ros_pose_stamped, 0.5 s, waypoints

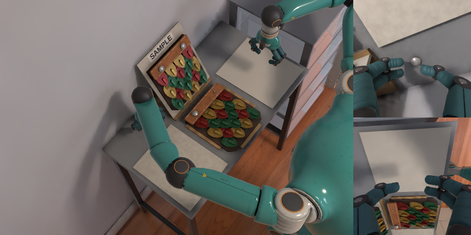R 431 -288 120, 1 0 -100, -99 11 -1, 44, tips 0 -31 129, 12 30 131, -12 30 130. L 682 131 34, 6 -3 -100, 50 87 0, 28, tips 0 23 129, 12 -22 131, -12 -23 131. Base. Camera 72 649 1546, 32 -35 -88, -84 -54 -9
right_pose: {position: {x: 0.4312, y: -0.2882, z: 0.1204}, orientation: {x: -0.668, y: 0.744, z: -0.004, w: 0.003}}
right_gripper: {position: 0.0440}
right_thumb: {thumb_x: 0.0000, thumb_y: -0.0312, thumb_z: 0.1292}
right_index: {index_x: 0.0115, index_y: 0.0300, index_z: 0.1306}
right_middle: {middle_x: -0.0115, middle_y: 0.0298, middle_z: 0.1305}
left_pose: {position: {x: 0.6815, y: 0.1314, z: 0.0339}, orientation: {x: 0.256, y: 0.966, z: -0.009, w: 0.035}}
left_gripper: {position: 0.0284}
left_thumb: {thumb_x: 0.0000, thumb_y: 0.0231, thumb_z: 0.1289}
left_index: {index_x: 0.0115, index_y: -0.0223, index_z: 0.1312}
left_middle: {middle_x: -0.0115, middle_y: -0.0225, middle_z: 0.1311}
base: {forward: 0.0000, left: 0.0000, turn_left: 0.000}

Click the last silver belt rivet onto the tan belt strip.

right_pose: {position: {x: 0.4310, y: -0.2880, z: 0.1205}, orientation: {x: -0.668, y: 0.744, z: -0.005, w: 0.005}}
right_gripper: {position: 0.0435}
right_thumb: {thumb_x: 0.0000, thumb_y: -0.0306, thumb_z: 0.1294}
right_index: {index_x: 0.0115, index_y: 0.0303, index_z: 0.1306}
right_middle: {middle_x: -0.0115, middle_y: 0.0310, middle_z: 0.1305}
left_pose: {position: {x: 0.6900, y: 0.1359, z: 0.0147}, orientation: {x: 0.255, y: 0.966, z: -0.012, w: 0.035}}
left_gripper: {position: 0.0288}
left_thumb: {thumb_x: 0.0000, thumb_y: 0.0238, thumb_z: 0.1289}
left_index: {index_x: 0.0115, index_y: -0.0231, index_z: 0.1310}
left_middle: {middle_x: -0.0115, middle_y: -0.0232, middle_z: 0.1309}
